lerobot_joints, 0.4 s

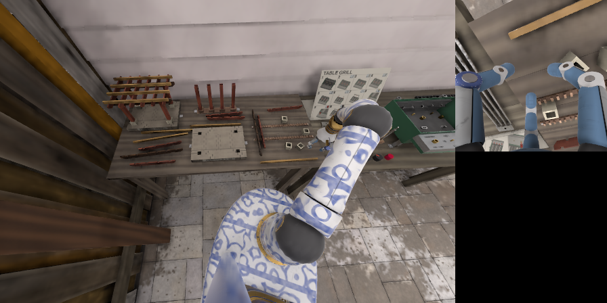R joints 18 61 -1 73 2 46 -79, 601 -182 59, 0 0 -100, 51 86 0, 53, tips 0 -35 147, 30 17 146, -30 17 146. Torso joints 578. Base. Camera 3 170 825, 47 14 -87, 29 -96 0
{"j1.pos": 17.9, "j2.pos": 61.2, "j3.pos": -1.3, "j4.pos": 72.7, "j5.pos": 1.7, "j6.pos": 46.2, "j7.pos": -79.3, "grip.pos": 38, "thumb_x.pos": 0.0, "thumb_y.pos": -34.7, "thumb_z.pos": 146.6, "index_x.pos": 29.9, "index_y.pos": 17.4, "index_z.pos": 146.4, "middle_x.pos": -30.0, "middle_y.pos": 17.3, "middle_z.pos": 146.5, "t1.pos": 577.8, "forward.pos": 0.0, "left.pos": 0.0, "turn_left.pos": 0.0}

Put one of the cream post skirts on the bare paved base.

{"j1.pos": 14.9, "j2.pos": 57.4, "j3.pos": -1.7, "j4.pos": 77.0, "j5.pos": 2.1, "j6.pos": 45.7, "j7.pos": -75.4, "grip.pos": 34, "thumb_x.pos": 0.0, "thumb_y.pos": -33.7, "thumb_z.pos": 146.6, "index_x.pos": 28.9, "index_y.pos": 16.4, "index_z.pos": 146.4, "middle_x.pos": -29.0, "middle_y.pos": 16.3, "middle_z.pos": 146.4, "t1.pos": 577.8, "forward.pos": 0.0, "left.pos": 0.0, "turn_left.pos": 0.0}
